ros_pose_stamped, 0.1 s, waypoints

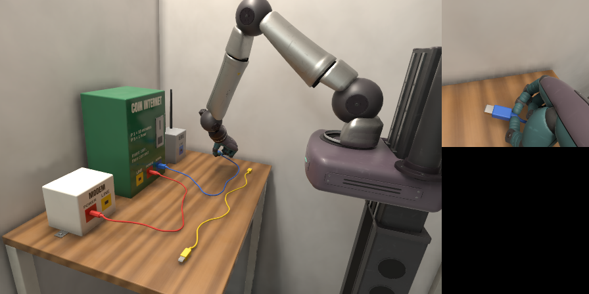R 480 -241 50, 30 -24 -92, -63 -78 0, 0, tips 18 36 106, 19 53 108, 7 45 63, -10 43 56, -22 41 51. Camera 182 748 464, 27 -90 -34, -95 -31 6
pose: {position: {x: 0.4800, y: -0.2411, z: 0.0501}, orientation: {x: 0.924, y: -0.329, z: 0.183, w: 0.064}}
gripper: {position: 0.0000}
thumb: {thumb_x: 0.0176, thumb_y: 0.0356, thumb_z: 0.1059}
index: {index_x: 0.0195, index_y: 0.0529, index_z: 0.1078}
middle: {middle_x: 0.0068, middle_y: 0.0447, middle_z: 0.0626}
ring: {ring_x: -0.0098, ring_y: 0.0425, ring_z: 0.0559}
little: {little_x: -0.0218, little_y: 0.0413, little_z: 0.0510}

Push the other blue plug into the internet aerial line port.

pose: {position: {x: 0.5638, y: -0.2355, z: 0.0505}, orientation: {x: 0.968, y: -0.131, z: 0.211, w: 0.024}}
thumb: {thumb_x: 0.0187, thumb_y: 0.0400, thumb_z: 0.1038}
index: {index_x: 0.0201, index_y: 0.0475, index_z: 0.1046}
ring: {ring_x: -0.0099, ring_y: 0.0427, ring_z: 0.0556}
little: {little_x: -0.0215, little_y: 0.0413, little_z: 0.0510}
